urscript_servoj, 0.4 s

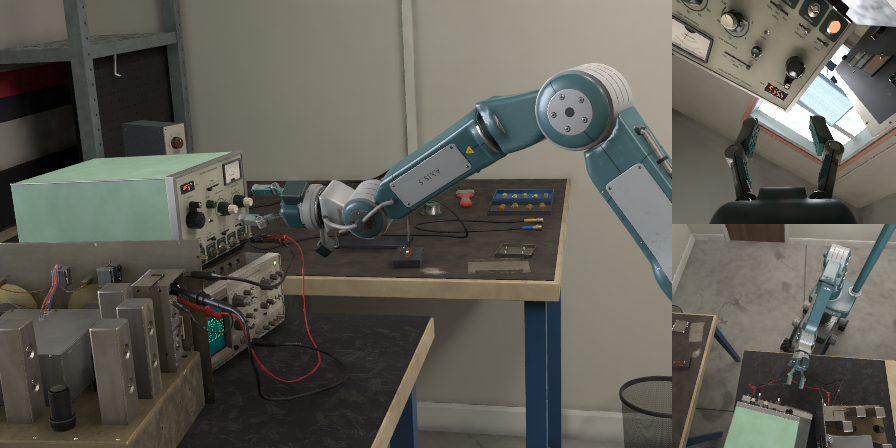R joints -5 29 93 161 34 161, 745 106 1147, 96 27 0, -22 79 -58, 48. Base. Camera -292 1117 1476, 63 -74 -25, -77 -64 -6
servoj([-0.0938, 0.5105, 1.6206, 2.8055, 0.5864, 2.8102])
rq_move(82)
set_base([0.000, 0.000, 0.0000])

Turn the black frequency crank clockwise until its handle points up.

servoj([-0.0799, 0.4088, 1.7486, 2.7915, 0.6123, 2.8165])
